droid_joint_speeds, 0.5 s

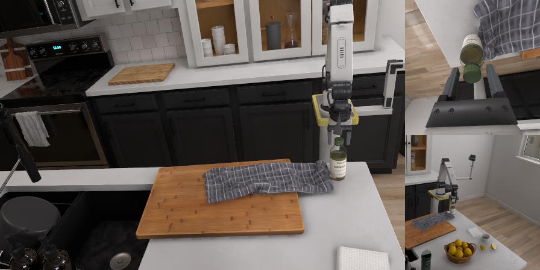R joints 7 6 126 0 48 -2, 442 -41 159, 0 0 -100, -9 -100 0, 48. Camera 1486 -233 819, -84 -23 -49, -17 97 -16

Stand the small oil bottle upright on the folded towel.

[0.00, 0.02, 0.01, 0.00, -0.03, 0.00, 0.89]
